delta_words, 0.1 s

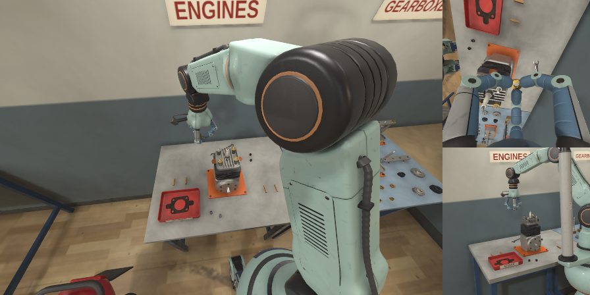R -80 446 427, -1 100 0, 17 0 99, 14, tips 0 -15 133, 13 7 133, -13 8 132. Base. Head -8 50. Camera 744, 0 77 64, 100 0 0

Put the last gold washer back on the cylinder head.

R right 37 up 11 near 12 tipaway 0 close 14t500507495i488495492m511493492 B500500500
